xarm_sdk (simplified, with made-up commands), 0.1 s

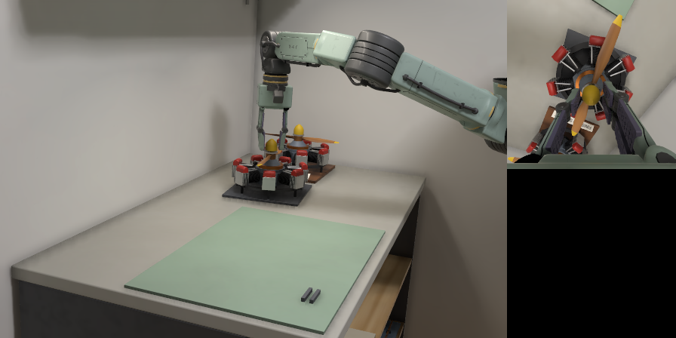R 799 -46 135, 0 0 -100, 89 46 0, 38. Base. Camera 262 1408 442, 36 -90 -24, -92 -38 5
arm.set_servo_cartesian([799.2, -45.5, 134.9, 179.8, -0.1, 117.3])
arm.set_gripper_position(269)
base.move(0.0, 0.0, 0.0)

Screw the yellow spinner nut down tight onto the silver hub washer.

arm.set_servo_cartesian([799.3, -45.5, 135.7, 179.8, -0.1, 117.2])
arm.set_gripper_position(120)
base.move(0.0, 0.1, 0.0)
